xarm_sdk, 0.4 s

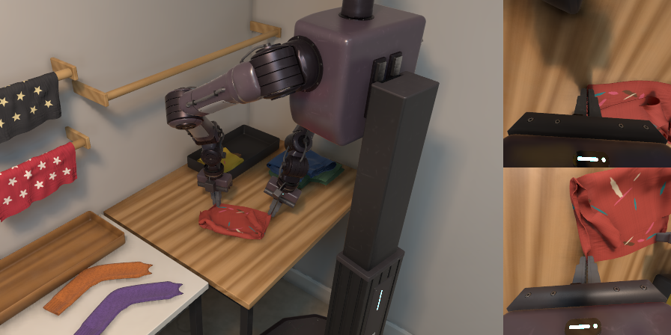R 282 7 822, 26 18 -95, 84 44 31, 3. L 449 118 816, 0 -7 -100, -88 -48 4, 2. Base. Camera -626 895 1822, 63 -55 -54, -64 -77 3
right.set_servo_cartesian([282.1, 6.5, 822.5, 161.9, -2.0, 118.5])
right.set_gripper_position(21)
left.set_servo_cartesian([449.2, 117.8, 816.2, 177.9, -3.5, -61.5])
left.set_gripper_position(15)
base.move(0.0, 0.0, 0.0)

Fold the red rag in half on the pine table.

right.set_servo_cartesian([281.8, 6.7, 822.6, 161.9, -2.0, 118.5])
right.set_gripper_position(41)
left.set_servo_cartesian([448.2, 117.6, 823.1, 177.9, -3.4, -61.4])
left.set_gripper_position(0)
base.move(0.0, -0.1, 0.0)
